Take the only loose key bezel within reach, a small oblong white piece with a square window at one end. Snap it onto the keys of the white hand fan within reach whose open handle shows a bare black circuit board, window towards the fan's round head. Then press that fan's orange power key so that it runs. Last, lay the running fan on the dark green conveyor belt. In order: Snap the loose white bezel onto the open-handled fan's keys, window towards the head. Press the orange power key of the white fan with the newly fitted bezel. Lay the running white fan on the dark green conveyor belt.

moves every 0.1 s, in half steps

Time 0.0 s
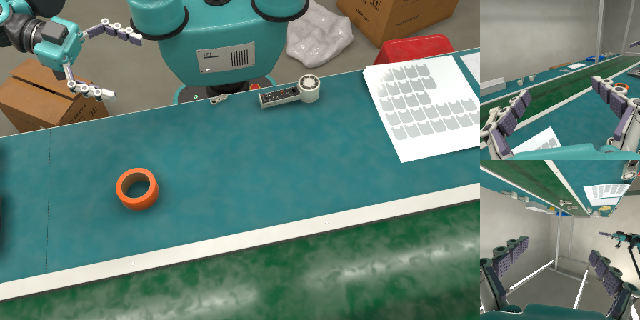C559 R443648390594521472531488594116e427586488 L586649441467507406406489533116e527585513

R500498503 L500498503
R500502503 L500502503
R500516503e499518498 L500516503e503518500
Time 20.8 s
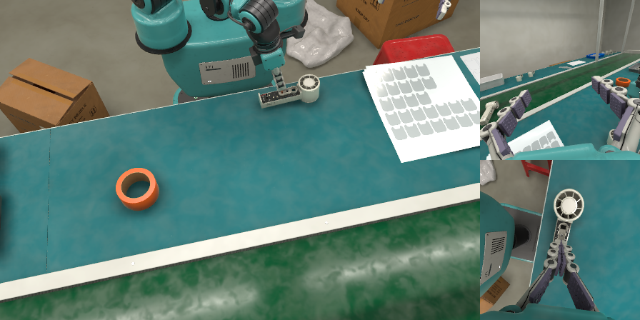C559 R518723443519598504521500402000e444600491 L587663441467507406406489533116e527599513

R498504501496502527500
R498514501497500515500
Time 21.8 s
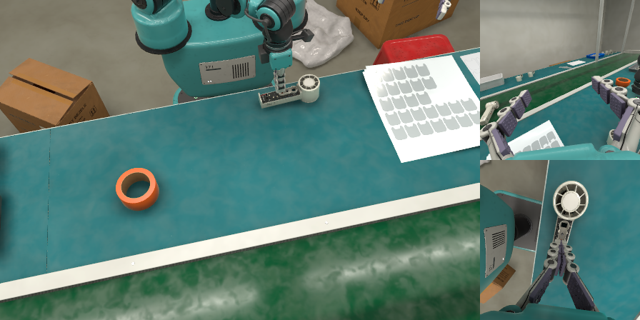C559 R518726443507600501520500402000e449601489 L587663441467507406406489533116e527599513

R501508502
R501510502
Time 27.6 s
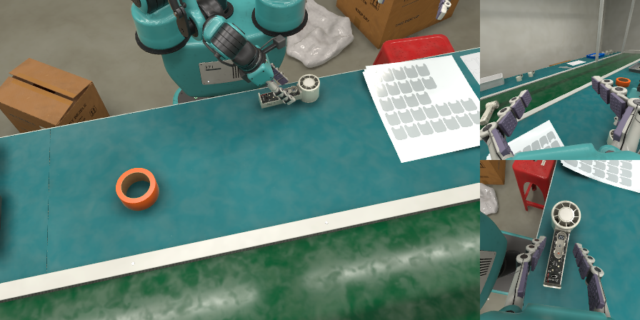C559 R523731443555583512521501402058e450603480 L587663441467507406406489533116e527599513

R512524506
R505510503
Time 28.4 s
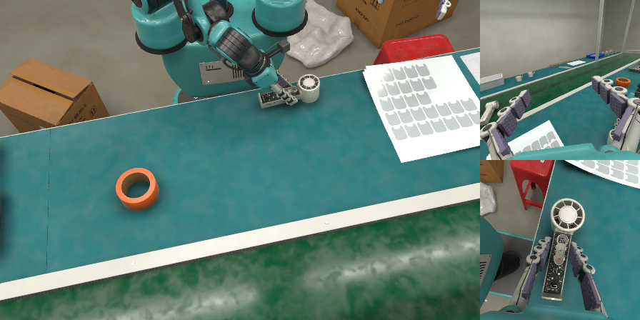C559 R525734444554583511521500402033e454604477 L587663441467507406406489533116e527599513

hold
hold
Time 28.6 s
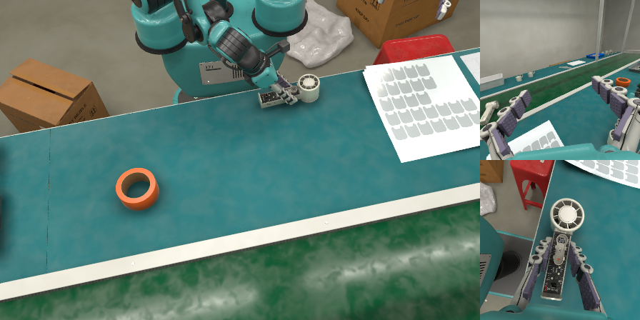C559 R525734444554583511521500402033e454604477 L587663441467507406406489533116e527599513

R498494501500500500493
R499484498500500500504
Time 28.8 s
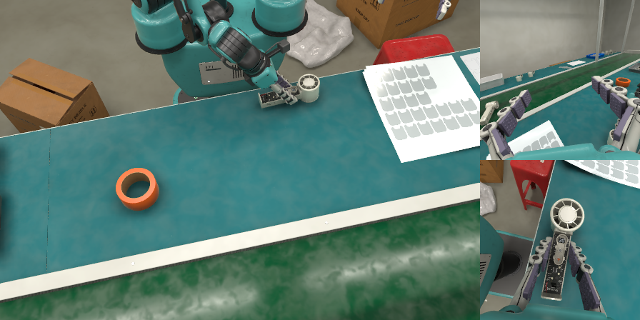C559 R525734444554583512521500402033e454604477 L587663441467507406406489533116e527599513

R499472496
R499462496
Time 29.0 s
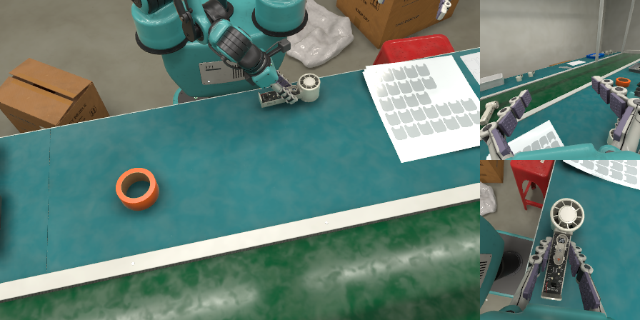C559 R525733443554583512521500402033e453604478 L587663441467507406406489533116e527599513

R499462496
R499470498
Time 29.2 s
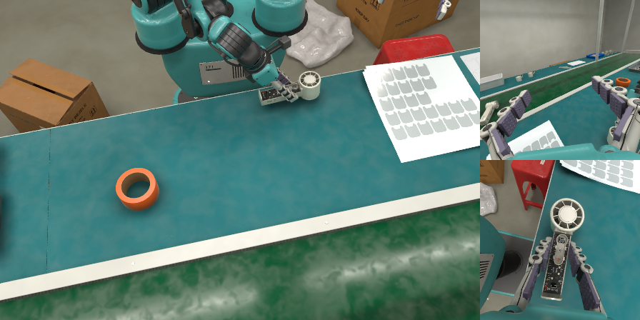C559 R525730443554583512521500402033e450602481 L587663441467507406406489533116e527599513

R499484498
hold
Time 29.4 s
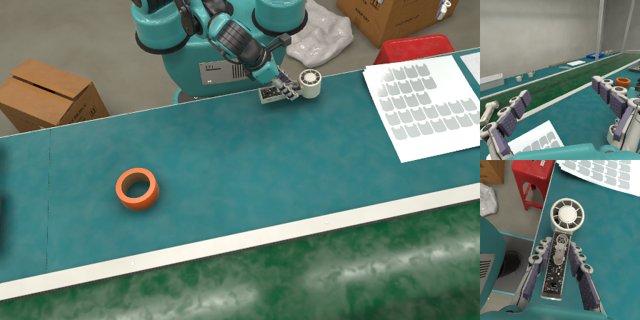C559 R525728443554583512521500402033e449602482 L587663441467507406406489533116e527599513

hold
R498496501
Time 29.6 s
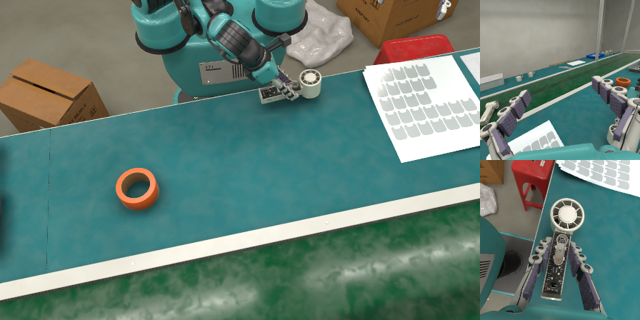C559 R525728443554583512521500402033e449602482 L587663441467507406406489533116e527599513

hold
hold
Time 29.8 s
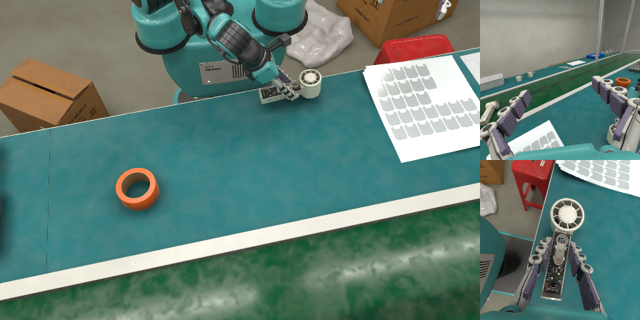C559 R525728443554583512521500402033e449602482 L587663441467507406406489533116e527599513

hold
hold
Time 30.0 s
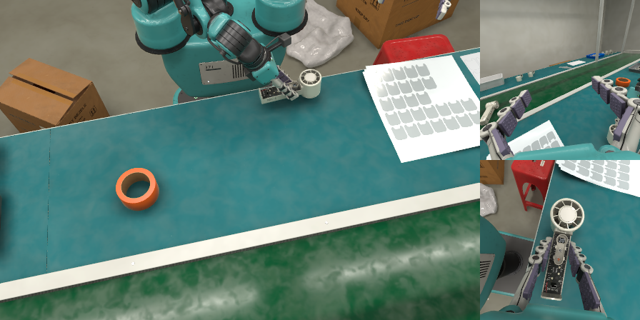C559 R525728443554583512521500402033e449602482 L587663441467507406406489533116e527599513

hold
hold
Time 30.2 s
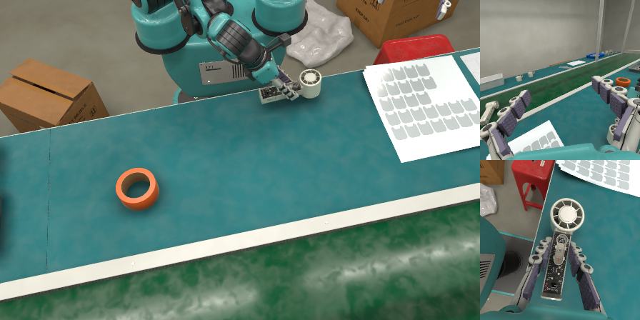C559 R525728443554583512521500402033e449602482 L587663441467507406406489533116e527599513

hold
R500488487
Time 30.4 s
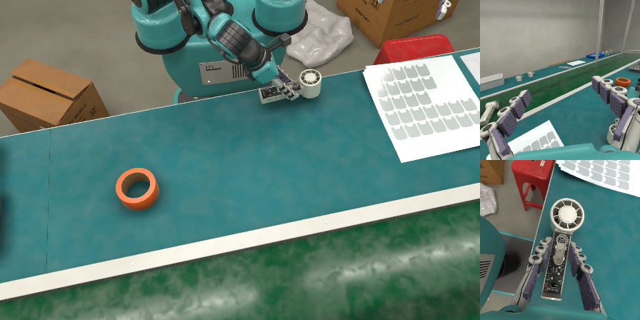C559 R525728443554583512521500402033e449602482 L587663441467507406406489533116e527599513

R505480471
R511466443
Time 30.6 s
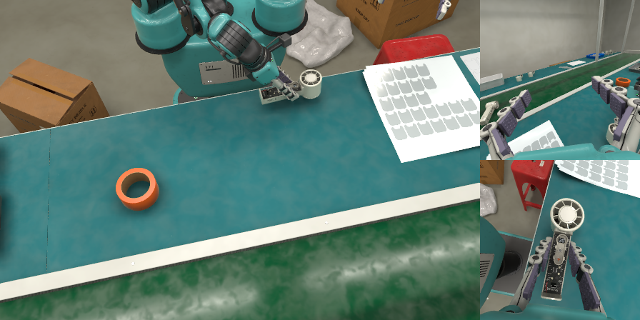C559 R525727441554583512521500402033e449602482 L587663441467507406406489533116e527599513

R516456421500504500500
R521452391500508500500
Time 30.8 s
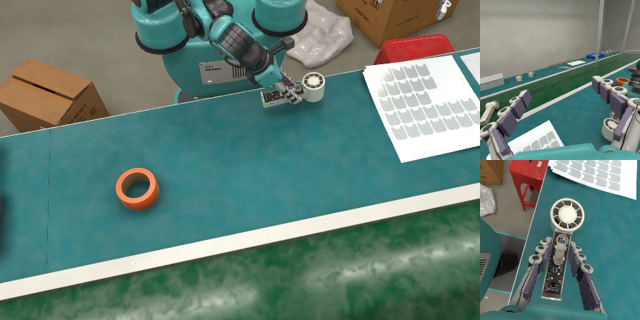C559 R527724435554583512520500402033e448602482 L587663441467507406406489533116e527599513

R524452373500512500500
R527462355498518501500
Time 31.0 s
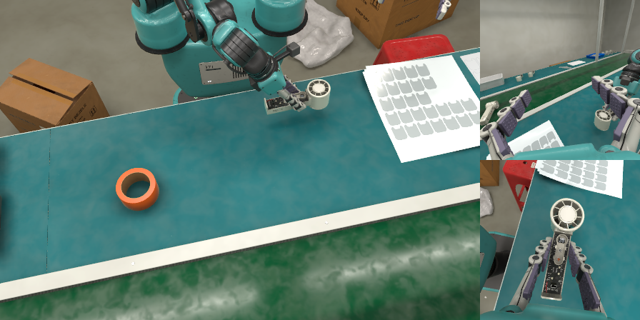C559 R529720425554584511518501402033e449603479 L587663441467507406406489533116e527599513

R530474348498524501500
R530486345497530502500
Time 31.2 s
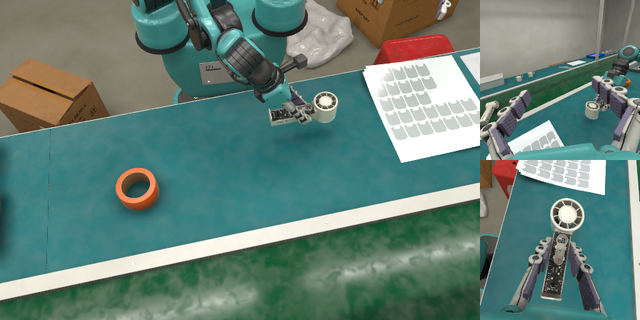C559 R531718416554584509514501401033e451604475 L587663441467507406406489533116e527599513

R529492344497532502500
R529496344498534501500
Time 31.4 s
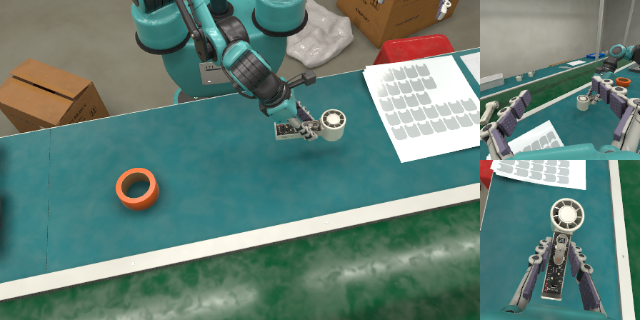C559 R534717399553584503503501400033e454607469 L587663441467507406406489533116e527599513

R529496344498534501500
R529498344497534500500
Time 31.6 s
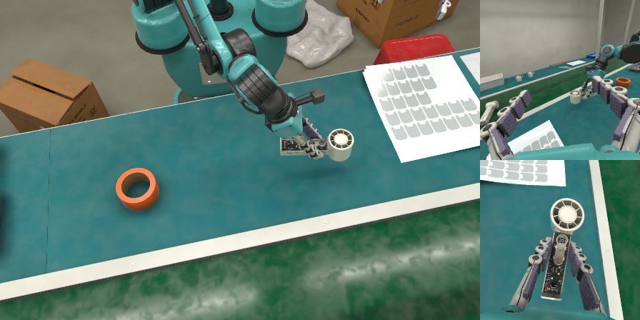C559 R536717390553585499496501400033e457610463 L587663441467507406406489533116e527599513

R530496345497534500500
R530496345496534498500
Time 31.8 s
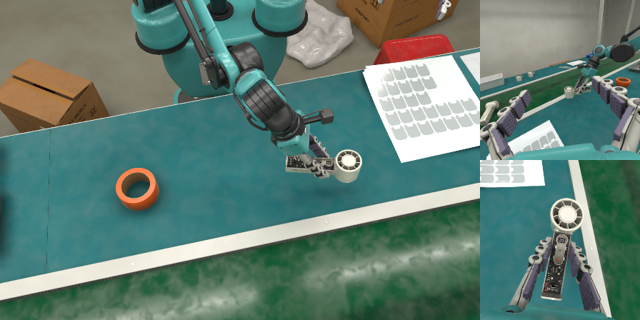C559 R539717373552585493485501401033e459614457 L587663441467507406406489533116e527599513

R530496343498534497500
R530496343496534495500
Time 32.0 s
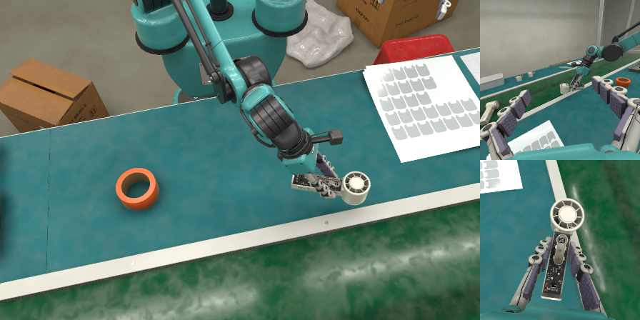C559 R542717360552585487475501403033e462619451 L587663441467507406406489533116e527599513

R529500344496534495500
R530510348496532495500
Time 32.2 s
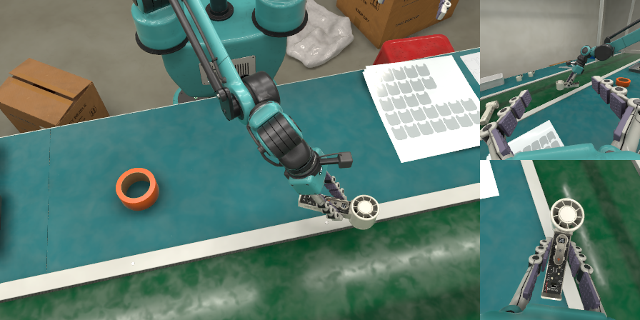C559 R544717350551584484469501405033e465626444 L587663441467507406406489533116e527599513

R529526357496530495500
R523554379496522495500
